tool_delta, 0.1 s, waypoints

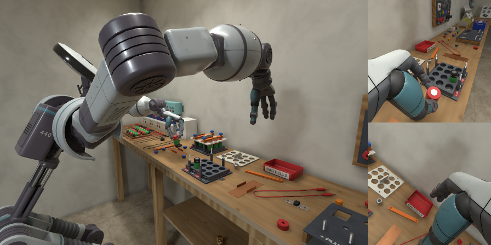R 304 153 787, 0 100 0, 70 0 72, 119, tips 21 -14 152, 30 130 154, 6 130 155. L -58 311 1114, 2 85 -53, -99 11 13, 10, tips 21 -38 153, 27 -81 155, 9 -56 79. Base. Camera 464, -1 20 98, 100 3 0

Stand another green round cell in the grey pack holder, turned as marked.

R500500500500500500500 L573412554498523483490t509466487i503535485m500500500 B500500500
